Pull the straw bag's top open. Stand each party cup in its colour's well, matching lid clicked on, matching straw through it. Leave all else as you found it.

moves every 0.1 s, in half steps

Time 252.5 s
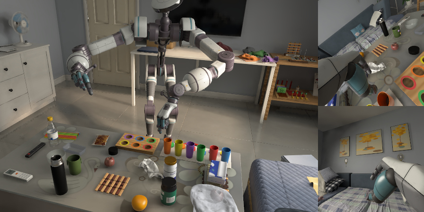C524 R408614551552554434473438427026t521525653i522590654m509554593e354603715 L512687585500600500548500588027t521475653i522409655m509445593e617598668

R454504521507518505500e496528533
R450508524509516505500e496528533
R450510526510516508500e496526535
R447510527512516509500e496524535
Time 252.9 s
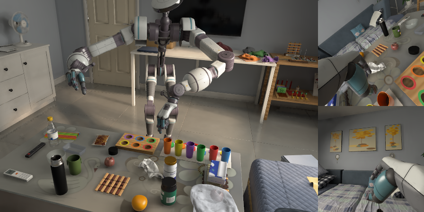C524 R397615556542560432466441427026t521525653i522590654m509554593e353608723 L512687585500600500548500588027t521475653i522409655m509445593e617598668

R442510530513514511500e498524533
R432514532513514511500e500528534
R423518535514514514500e500526534
R413526538517514517500e503528533
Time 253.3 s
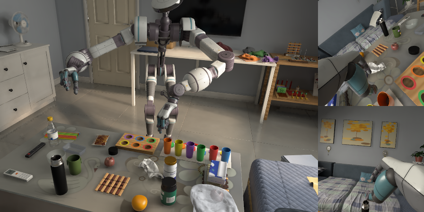C524 R382619563529570435463445425026t521525653i522590654m509554593e353613730 L512687585500600500547500588027t521475653i522409655m509445593e617598668

R404528541521514518500e505532532
R397534547523514519500e508534531
R397540553523512517500e510534531
R398540560524508515500e509532533
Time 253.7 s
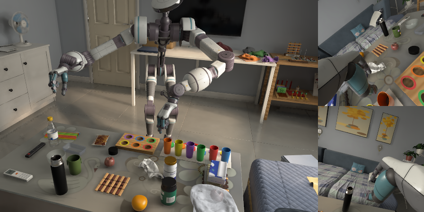C524 R360626574514582444463452420026t521525653i522590654m509554593e354620737 L512687585500600500547500588027t521475653i522409655m509445593e617598668

R403544566525506514500e508532535
R407542572525504514500e508530535
R414540577524502511500e508526537
R419540581524500511500e508522537
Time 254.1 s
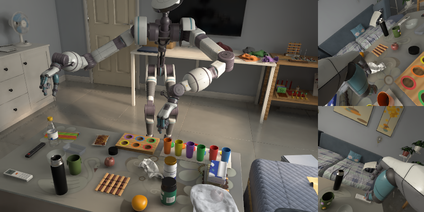C524 R340635590505591459465463414026t521525653i522590654m509554593e356627745 L512687585500600500548500588027t521475653i522409655m509445593e617598668

R424538583522498508500e508520537
R431534583521496508500e506518534
R435532582521496506500e504514534
R441530583519494505500e504512534
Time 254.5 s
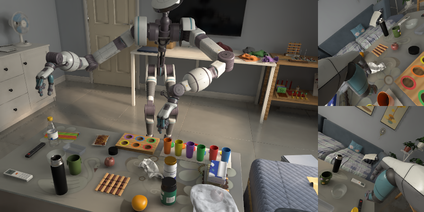C524 R325643609501596473469474408026t521525653i522590654m509554593e358631754 L512687585500600500548500588027t521475653i522409655m509445593e617598668

R447526580518494504500e504510534
R452524576516494504500e503508531
R458520572515494501500e505508527
R462518567512494502500e504506525
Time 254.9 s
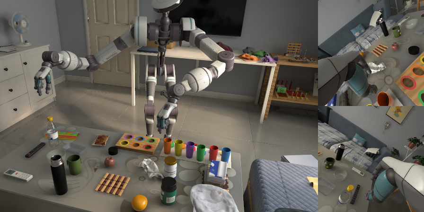C524 R314648627500599483474484405026t521525653i522590654m509554593e359634761 L512687585500600500548500588027t521475653i522409655m509445593e617598668

R469514561510494502500e502504524
R473514554510494502500e500502522
R475510548508494501500e500502517
R480508542508496501500e501500515
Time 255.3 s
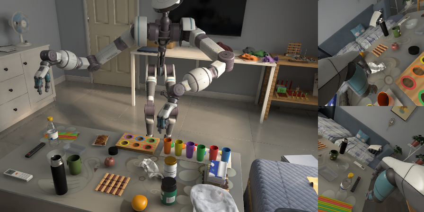C524 R308651639499599489479489403026t521525653i522590654m509554593e360635766 L512687585500600500548500588027t521475653i522409655m509445593e617598668

R485506535506496500500e501500513
R488504527e501500509
R490504520504498500500e500500506
R496502511
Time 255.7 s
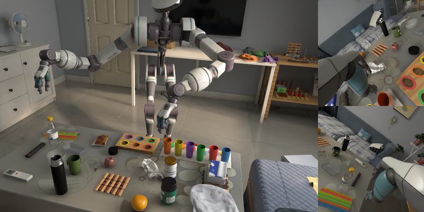C524 R305652646500600492481493402026t521525653i522590654m509554593e360635768 L512687585500600500548500588027t521475653i522409655m509445593e617598668

hold
hold
hold
hold
Le502530511
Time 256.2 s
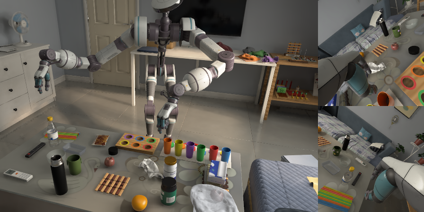C524 R305652646500600493481493402026t521525653i522590654m509554593e360635768 L512687585500600500547500588027t521475653i522409655m509445593e617598668

Le504558523
Le502568529
L500500500e498566527
Le494566528
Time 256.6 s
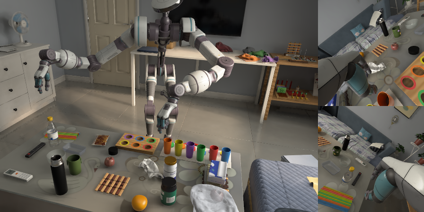C524 R305652646500600493481493402026t521525653i522590654m509554593e360635768 L512687585500600500548500588027t521475653i522409655m509445593e617611674

Le491566529
L498498499e487564529
Le482564530
Le480564531
